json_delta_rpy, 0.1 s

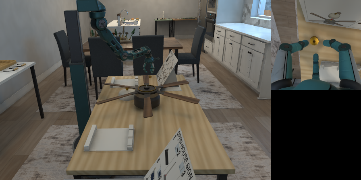R 545 259 65, 4 1 -100, -56 -83 -3, 50, tips 0 -33 152, 28 16 152, -29 17 152. Base. Camera 47 -1825 723, 15 92 -37, 98 -18 -3

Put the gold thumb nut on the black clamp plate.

{"arm": {"position": {"x": -0.1, "y": 1.6, "z": -2.4}, "rotation": {"roll": -0.2, "pitch": 0.4, "yaw": 0.1}}}
